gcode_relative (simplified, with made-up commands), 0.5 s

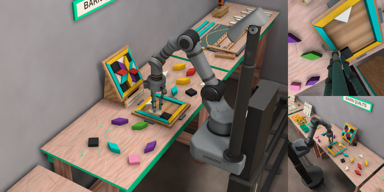R 490 -100 87, -1 0 -100, 19 -98 0, 31. Base. Camera -412 1478 1377, 44 -71 -55, -85 -53 0

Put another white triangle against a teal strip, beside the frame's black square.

G91 G1 X18.9 Y-24.2 Z-17.0 A0.3 B0.1 C-9.4 S25.1
